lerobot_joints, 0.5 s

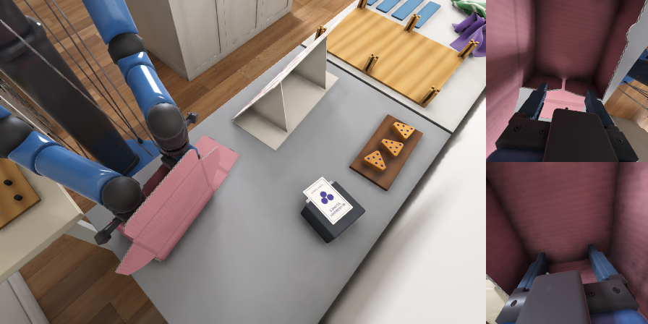R joints -10 12 84 -5 -96 -83, 499 -159 16, 0 -9 -100, 100 5 0, 80. L joints -25 17 89 0 -106 -63, 488 25 81, -1 0 -100, -100 -4 1, 75. Torso joints 747. Base. Camera 814 -146 748, -27 38 -89, 81 59 0
{"right_j1.pos": -10.3, "right_j2.pos": 11.6, "right_j3.pos": 83.7, "right_j4.pos": -5.1, "right_j5.pos": -96.2, "right_j6.pos": -83.1, "right_grip.pos": 85, "left_j1.pos": -24.8, "left_j2.pos": 16.7, "left_j3.pos": 88.6, "left_j4.pos": 0.4, "left_j5.pos": -105.8, "left_j6.pos": -62.7, "left_grip.pos": 80, "t1.pos": 747.2, "forward.pos": 0.0, "left.pos": 0.0, "turn_left.pos": 0.0}

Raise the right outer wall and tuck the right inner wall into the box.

{"right_j1.pos": -10.2, "right_j2.pos": 11.8, "right_j3.pos": 82.5, "right_j4.pos": -5.3, "right_j5.pos": -95.4, "right_j6.pos": -83.1, "right_grip.pos": 85, "left_j1.pos": -25.6, "left_j2.pos": 17.2, "left_j3.pos": 90.9, "left_j4.pos": 2.2, "left_j5.pos": -107.2, "left_j6.pos": -61.3, "left_grip.pos": 81, "t1.pos": 746.0, "forward.pos": 0.0, "left.pos": 0.0, "turn_left.pos": 0.0}
